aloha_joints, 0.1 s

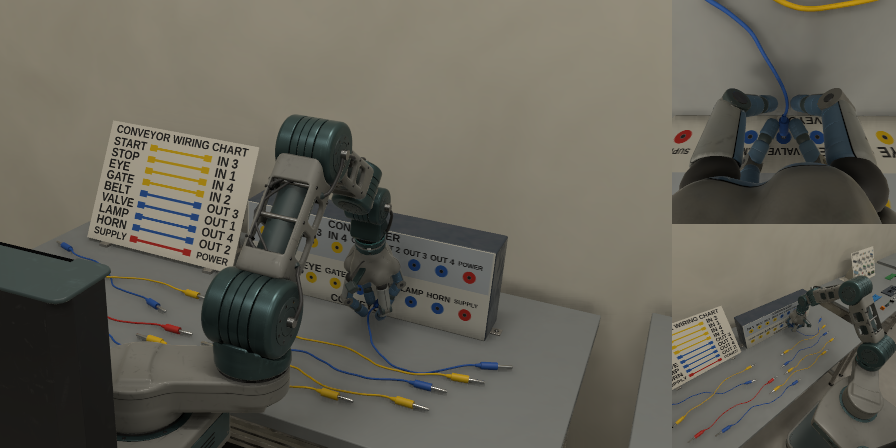R joints 65 -63 35 97 0 30 -45, 623 -176 854, 30 -2 -95, 71 68 21, 29, tips 0 -25 157, 25 0 158, 0 23 158, -23 0 158. Torso joints 565. Base. Camera -749 -604 1625, 86 33 -38, 37 -93 5
[1.139, -1.091, 0.617, 1.694, 0.004, 0.529, -0.792, 0.18, 0.000, -0.025, 0.157, 0.025, 0.000, 0.158, 0.000, 0.023, 0.158, -0.023, 0.000, 0.158, 0.565, 0.000, 0.000, 0.000]

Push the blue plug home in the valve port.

[1.135, -1.081, 0.623, 1.686, -0.004, 0.541, -0.782, 0.08, 0.000, -0.018, 0.157, 0.017, 0.000, 0.156, 0.000, 0.016, 0.156, -0.018, 0.000, 0.157, 0.565, 0.000, 0.000, 0.000]
